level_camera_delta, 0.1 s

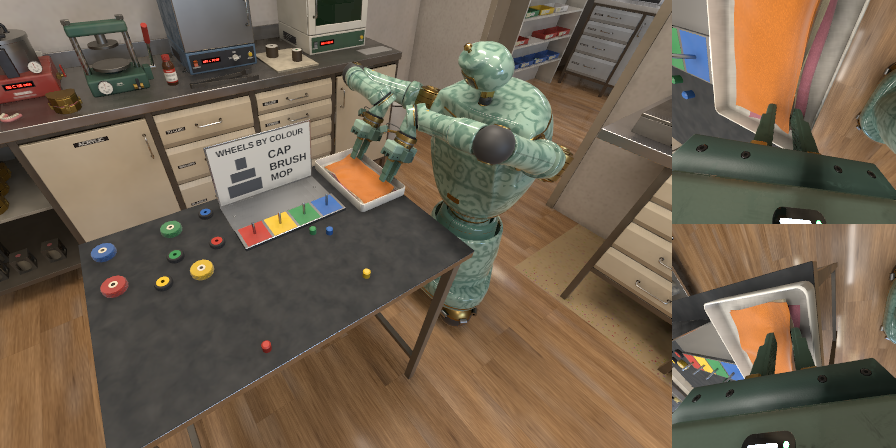R 89 649 1053, -35 91 -23, 76 42 50, 22. L 179 646 912, -35 91 -24, 76 42 49, 22. Base. Camera 691, 1 68 73, 100 -2 0

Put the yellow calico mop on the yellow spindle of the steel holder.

R504488503500500500500 L505486503500500500500
